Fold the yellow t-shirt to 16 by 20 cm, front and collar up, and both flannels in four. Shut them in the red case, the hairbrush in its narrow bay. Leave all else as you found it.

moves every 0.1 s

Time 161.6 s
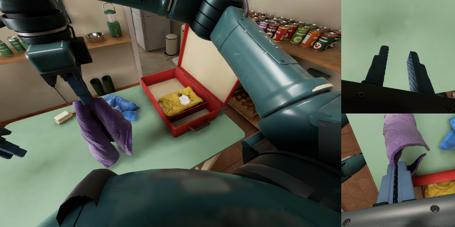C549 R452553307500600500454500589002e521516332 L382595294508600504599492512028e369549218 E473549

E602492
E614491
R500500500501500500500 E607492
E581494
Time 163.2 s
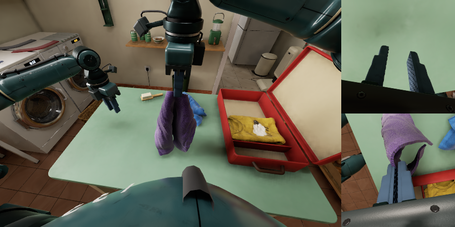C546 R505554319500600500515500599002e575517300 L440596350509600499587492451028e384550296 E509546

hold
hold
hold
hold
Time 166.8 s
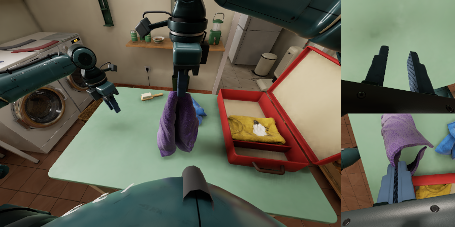C546 R507554320500600500501500600002e577516299 L442594348515599500581488443028e383550294 E509546

R505500501500489500500e505495497 L506493494501508495500
R505500502500488500500 L506492494501509495500
R506500502500487500500 L507492494501509494500
R507500501500486500500 L508491493502510493500
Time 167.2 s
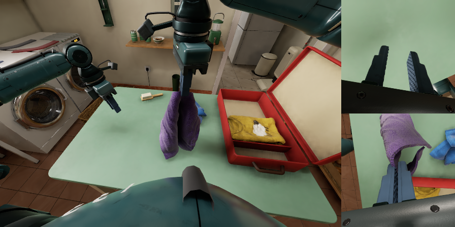C546 R509554320500600500482500598002e579516298 L445591346523597499571482432028e381549293 E509546

R507500501500485500500 L509489492502511493500
R507500501500484500500 L510488491502512493500
R508500502500483500500e507497496 L510488491502512492500
R509500502501482500500e508491494 L510487491502512492500
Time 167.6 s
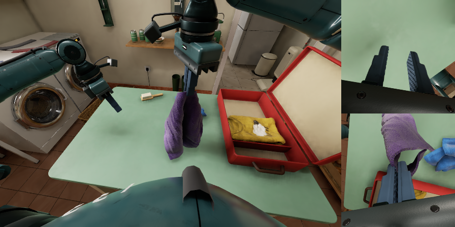C546 R512554321500600499460500592002e581517298 L449586342533594497556478420028e380549290 E509546

R508499502501482500500e507494495 L511486490503513492500
R508500502500482500500 L512486490504514491500
R509500502500481500500 L512486490504513491500
R509500502500481500500 L511485490505512491500
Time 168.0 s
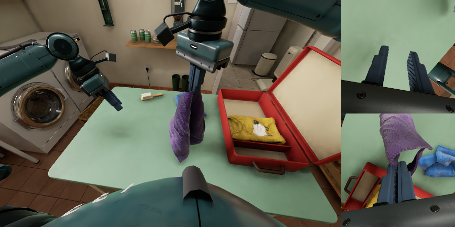C546 R516553322500600500437500578002e584516296 L453579338544590495537477410028e379548289 E509546

R509500502500481500500 L512485490506512491500
R508500502500482500500e506497497 L512485490506512491500
R508500502501483500500e507491494 L512485491506511491500
R508499502501484500500e506494495 L511486491506510492500
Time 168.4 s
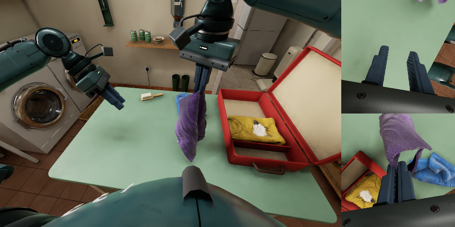C546 R519554322500600500419500559002e587516295 L458573334554584494518482403028e377548287 E509546

R507500501500484500500e505501498 L510487492506509493500
R506500501500485500500 L510487493505509493500
R506500501500487500500 L509487493505509493500
R506500501500488500500 L509489493505508494500
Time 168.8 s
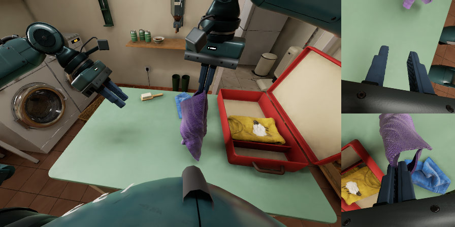C546 R522554323500600500408500540002e589517294 L463568330561579493503489401028e376548286 E509546

R506500502500489500500 L508490494504507494500
R505500501500490499500 L507491494503506495500
R504500501501491500500 L506491495503506496500
R503500501501491500500 L506492495503505496500
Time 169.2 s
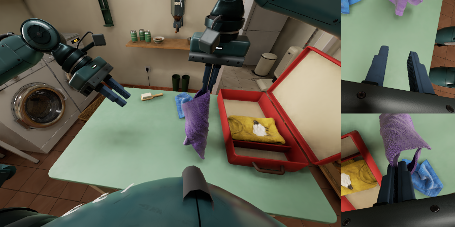C546 R524554323501600500404501527002e591518294 L465564328566575492494494400028e376548285 E509546

R503500501500492500500 L506492496503505496500
R503500501500493500500e502497498 L505493496503504496500
R503500501500494500500 L505494497502504497500
R502499500500496500500 L503497498501502498500
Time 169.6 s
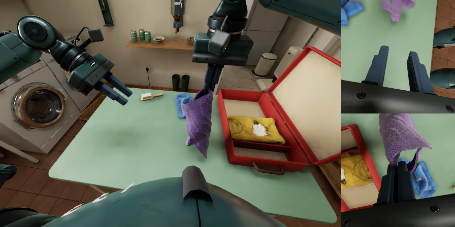C546 R526554324500600500401500516002e592518294 L468561326570571490486500401028e377548286 E509546

L501499499
hold
hold
hold
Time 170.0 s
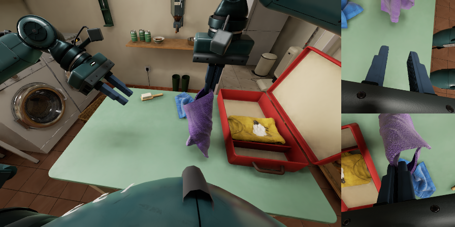C546 R526554324500600500401500514002e592518294 L468560326570571490486500401028e376548286 E509546

hold
hold
hold
hold
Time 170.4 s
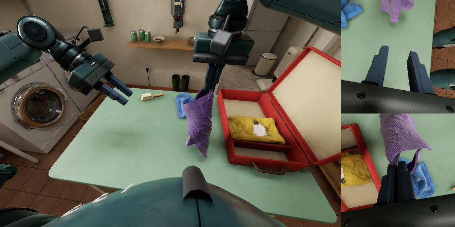C546 R526554324500600500401500515002e592518294 L468561326570571490486500401028e376548286 E509546

hold
hold
L504499503500502500500
L508498507500505500500
L511497509500506500500
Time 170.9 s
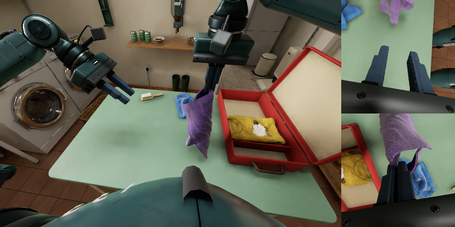C546 R526554324500600500401500515002e592518294 L469560327570571488484500401028e379549289 E509546

L512497509500506500500
L514497510500507500500
L517497511500509500500
L520497512500510501500e525500527
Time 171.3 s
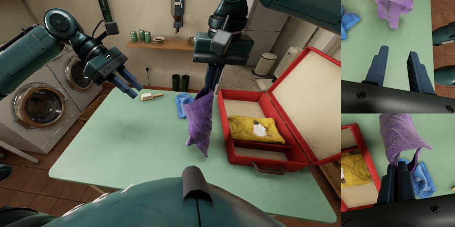C546 R526554324500600500401500515002e592518294 L476559331568570480472500404028e386551298 E509546

L522498512500511501497e527498527
Re501497498 L524498510501512500497
L525499507501513500500
L525500503500514500500
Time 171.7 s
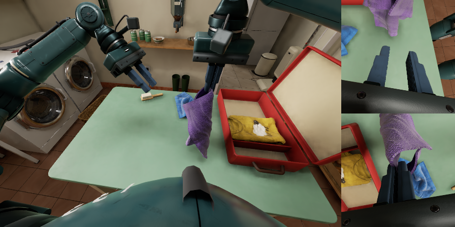C546 R526554324500600500401500515002e592516293 L484558335564571470457500410025e399550309 E509546

L525502500500515500500
L524504498500516500500
L523505497500516500500
L520507497500514500500
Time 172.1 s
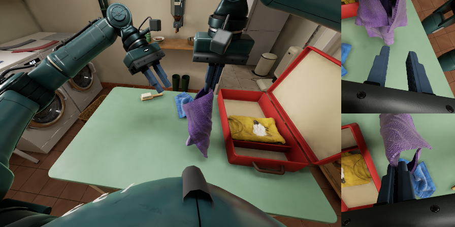C546 R526554324500600500401500515002e592517293 L496559335554571454436500423025e413550317 E509546

L518508497500513500500
L516508497500511500500
L514507497501509500500
L512506497501508500500
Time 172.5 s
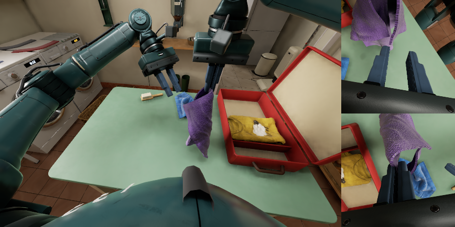C546 R526554324500600500401500515002e592517293 L503562334545571446424500435025e423551320 E509546

L510505498500507500500
hold
L502501500500501500500
L500500500
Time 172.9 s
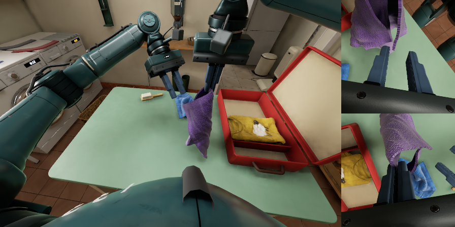C546 R526554324500600500401500515002e592517293 L506564333542571443420500441025e427551321 E509546

hold
hold
L501502498
L503505496
L505508494
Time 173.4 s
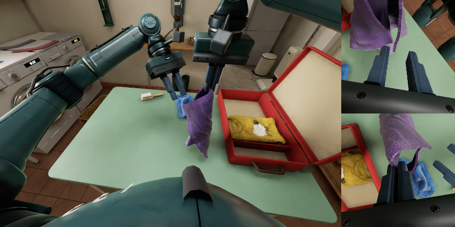C546 R526554324500600500401500515002e592517293 L506565332542571443420500440025e427552321 E509546

L506510493
L507512491e499505499
L508513490500500499497e498505499
L507512490
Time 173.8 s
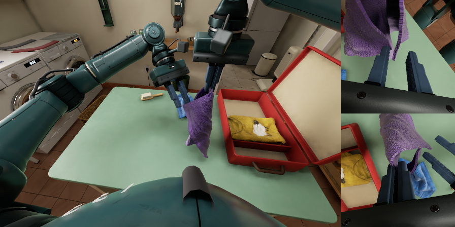C546 R526554324500600500401500515002e592516293 L510570328542571443420500440022e427554321 E509546

L506511491
L505509494
L504506495
L502503497
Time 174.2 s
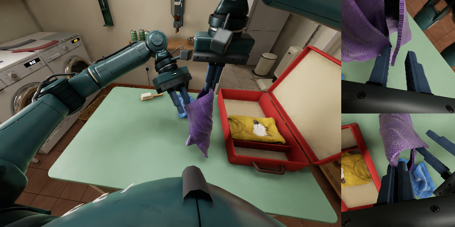C546 R526553324500600500401500515002e592517293 L512573326542571443420500440022e427556320 E509546

hold
hold
hold
L500500501500500500495
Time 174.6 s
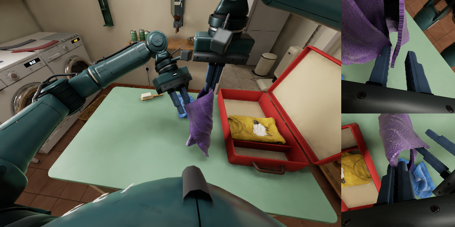C546 R526553324500600500401500515002e592517293 L512573326542571443420500440022e427556320 E509546

hold
L500500500
L500500500500500500494
hold
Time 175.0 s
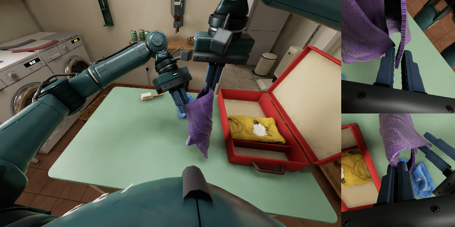C546 R526553324500600500401500515002e592517293 L512573326542571443420500440011e427556320 E509546

L500500500500500500496
hold
L500500500500500500495
hold
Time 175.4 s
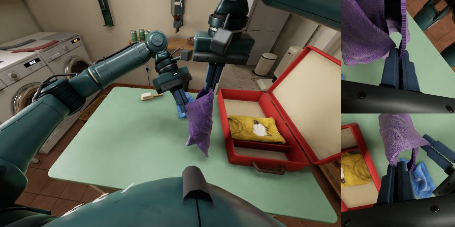C546 R526553324500600500401500515002e592517293 L512573326542571443420500440003e427556320 E509546

hold
hold
hold
hold
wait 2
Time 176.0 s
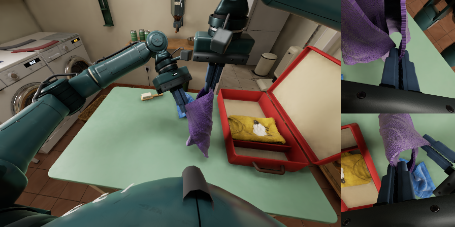C546 R526553324500600500401500515002e592517293 L512573326542571443420500440003e427556320 E509546

hold
R500500500500502500500 L499499500500498501500
R500500500500505500500 L497497501501497501500
R500500500500507500500 L496496501501496501500
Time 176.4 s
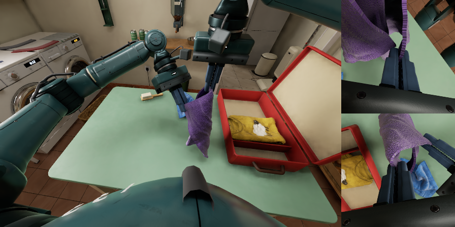C546 R526553324500600500402500519002e592516293 L511573326543571445421500438003e426556320 E509546

R500500500500507500500 L496496501501496501500
R500500500500508500500 L496495501501495501500
R500500500500509500500 L496494502501494501500
R500500500500511500500 L495494502501494501500
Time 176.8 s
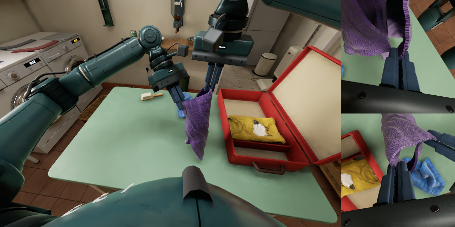C546 R526554324500600500405500530002e592516293 L509571327546573449426500433003e422555320 E509546

R500500500500512500500 L495494501501493502500
R500500500500513500500 L494493502501492502500
R500499499500514500500 L494492502502492502500
R500499500500516500500e500494498 L494491502502491502500
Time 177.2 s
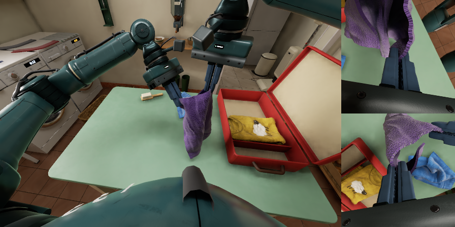C546 R526553324500600500412500547002e592515293 L507568327549575456433499425003e418553319 E509546

R500500500499517500500 L494491502502491502500
R499500500499517501500 L494491502502490502500
R499500500500518500500 L494490502502489502500
R500500500500519500500 L495489502502489503500
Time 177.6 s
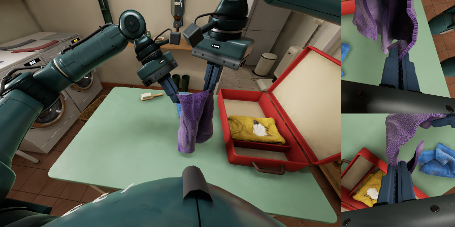C546 R526554324500600500429500570002e592514292 L504564328553578467447500415003e413550317 E509546

R500500500500519500500 L496489501501490503500
R500501500500519500500e501494497 L497489501501490503500
R500501500500518500500 L497489501501490502500
R500501500500517500500 L496490500501490502500
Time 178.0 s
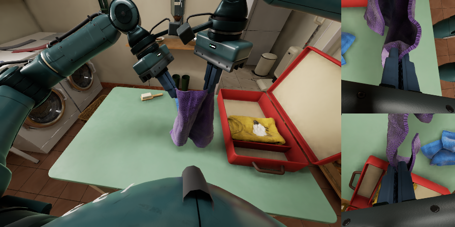C546 R526554324500600500450500587002e592512291 L503559328554581476460499409003e411547316 E509546

R500501500500517500500 L496490500501490502500
R499502500500516500500 L497491500501491502500
R499502500500515500500 L498491499501492502500
R500502500500514500500 L498492499500493502500
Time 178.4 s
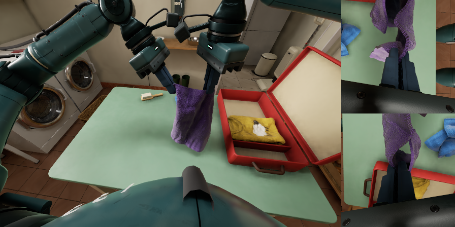C546 R525555324500600500471500596002e592512291 L501555328554583484471500404003e408543316 E509546

R500502500500512500500 L498493499500493502500e496489499
R500502500500511500500 L498494500501493502500
R499502500499510500500e500496498 L499494499501494501500
R499501500500509500500 L500495499500495501500
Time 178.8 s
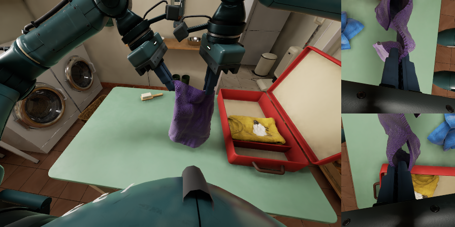C546 R525556324500600500485500599002e592511291 L501553328553584489479500402003e407540315 E509546

R500501500500508500500 L500496499500496501500
R500501500500507500500 L499496499500496501500
R500501500500506500500 L499496500501496501500
R500501500500504500500
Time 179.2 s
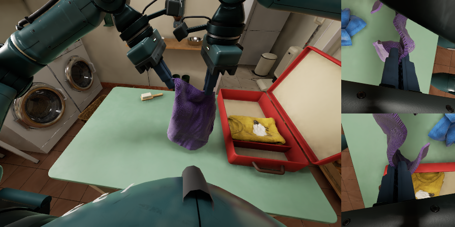C546 R525556324500600500496500600002e592510290 L500551328552585493486500401003e407538315 E509546

R500500500
hold
hold
hold
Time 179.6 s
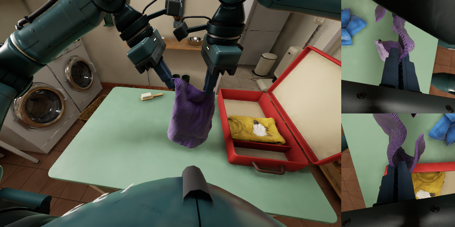C546 R525556324500600500497500600002e592510290 L500551328552585493486500401003e407538315 E509546

R500500500500500500510
R500500500500500500506
hold
hold
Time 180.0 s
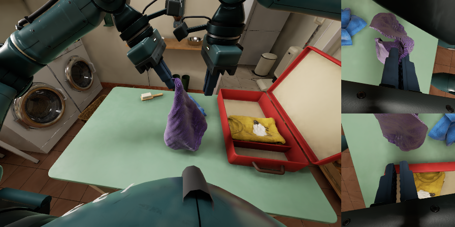C546 R525556324500600500497500600007e592510290 L500551328552585493486500401003e407538315 E509546

R500500500500500500514
hold
hold
hold
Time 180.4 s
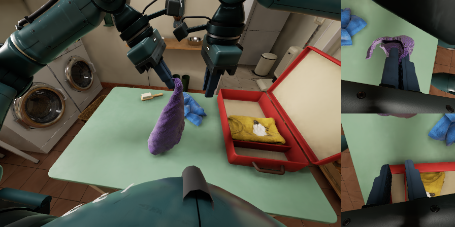C546 R525556324500600500497500600021e592510290 L500551328552585493486500401003e407538315 E509546

R500500500500500500507
hold
hold
hold
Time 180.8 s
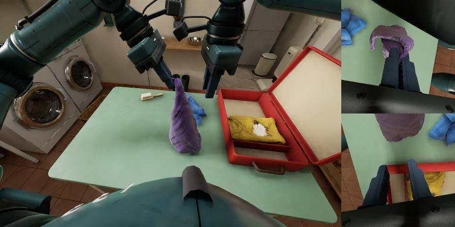C546 R525556324500600500497500600028e592510290 L500551328552585493486500401003e407538315 E509546

hold
R504497499500502502500 L498496499500500503500
R508495499500503503500 L496492499500500506500
R511493499500504505500 L495489499501500507500
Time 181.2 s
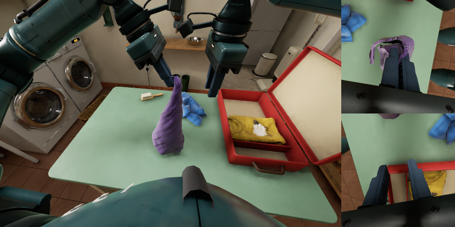C546 R527555323498600500499500600028e594510289 L500549327549587492485500401003e408536315 E509546

R512493499500505505500 L494489500501499508500
R513493498500506506500 L492487500502499510500
R514493498500507507500 L492486500502500512500
R516495498501508509500 L491486500502500513500
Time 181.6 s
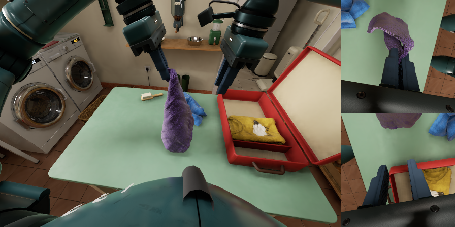C546 R533552323487599501509500600028e601512285 L496543327534594495485500401003e412529317 E509546

R516497498501507511500 L491487500502499514500
R515500498501504513500 L492488499502499512500e510479499
R514503498502502516500e529518477 L492488499501500509500e506479497
R514508497503500517500e530522474 L492489500501500508500e504481496
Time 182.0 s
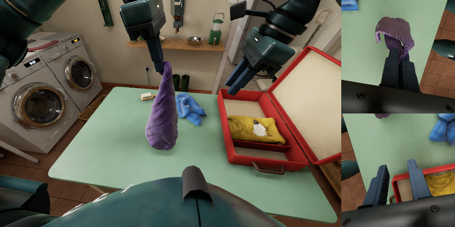C546 R539552322467594505515500599028e613518276 L493538327519598497486500401003e417520316 E509546

R513512496503500518500e528525473 L492490500501500508500e503482495
R511515496502500517500 L493491500501500507500e505484496
R509517496502500516500 L494492500501499507500e504485496
R507518497502500514500 L495495500501499506500e504486496
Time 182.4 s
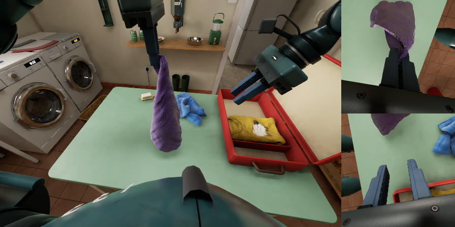C546 R543559320445583508515500599028e624529265 L490535327508600499486500401003e419513315 E509546

R506518497502500512500 L496496500501500505500e503487495
R505518497502500510500 L496498500501500504500e502490496
R504516498501500509500 L497498500500500504500e502490496
R502515498501500508500 L498499500500500504500e502490496
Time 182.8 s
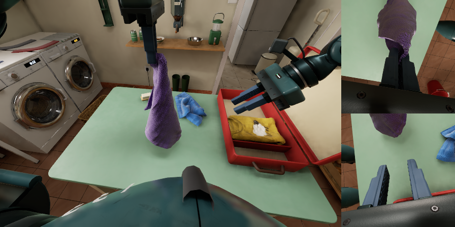C546 R545566319433574510515500599028e628536257 L488534327502600499485499401003e420508313 E509546

R502513498501500506500 Le502491496
R501508499 L499500500501499501500
R500502500500500501500
L499500500500500500500
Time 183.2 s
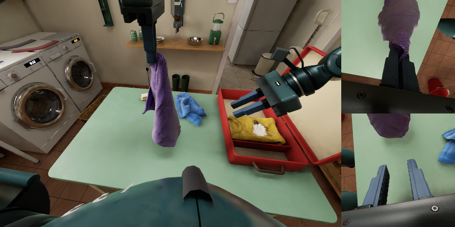C546 R545569318430571510515500599028e629539254 L488533327500600500486500401003e420506312 E509546

hold
hold
hold
hold
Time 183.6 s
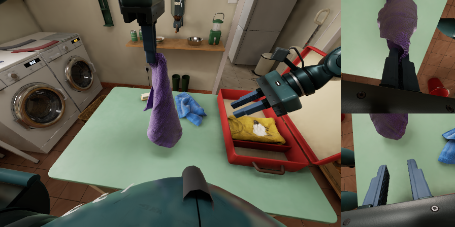C546 R545569319430571510515500599028e629539254 L488533326500600500486500401003e420506312 E509546

hold
hold
hold
hold
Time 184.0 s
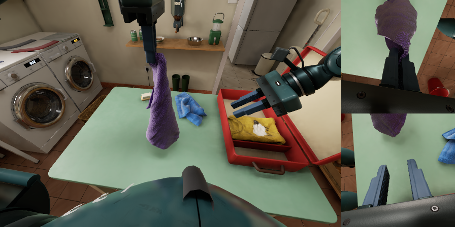C546 R545569319430571510515500599028e629539254 L488533326500600500486500401003e420506312 E509546

hold
hold
hold
hold
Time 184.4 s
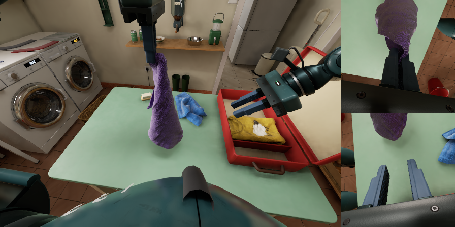C546 R545569318430571510515500599028e629539254 L488533326500600500486500401003e420506312 E509546

hold
hold
hold
hold
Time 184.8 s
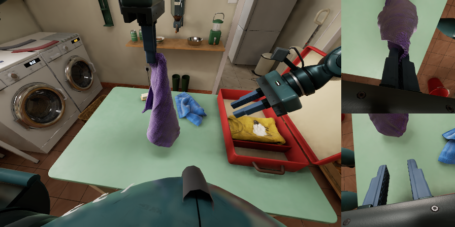C546 R545569318430571510515500599028e629539254 L488533326500600500486500401003e420506312 E509546

hold
hold
hold
hold
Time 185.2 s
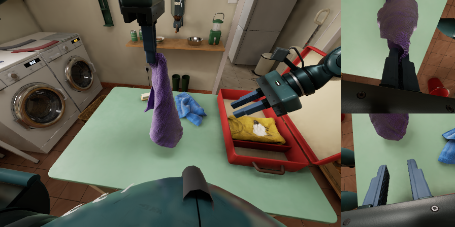C546 R545569318430571510515500599028e629539254 L488533326500600500486500401003e420506312 E509546

hold
hold
hold
hold
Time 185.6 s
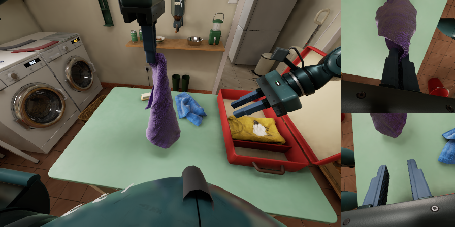C546 R545569318430571510515500599028e629539254 L488533326500600500486500401003e420506312 E509546

hold
hold
hold
hold
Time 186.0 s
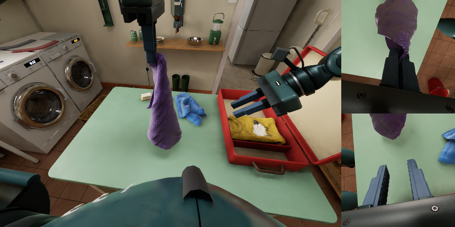C546 R545569318430571510515500599028e629539254 L488533326500600500486500401003e420506312 E509546

hold
hold
hold
hold
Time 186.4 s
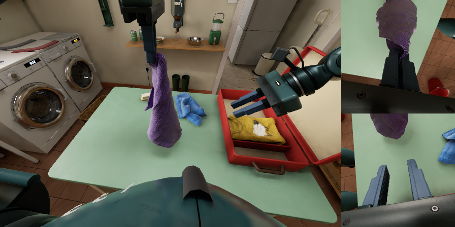C546 R545569318430571510515500599028e629539254 L488533326500600500486500401003e420506312 E509546

hold
hold
hold
hold
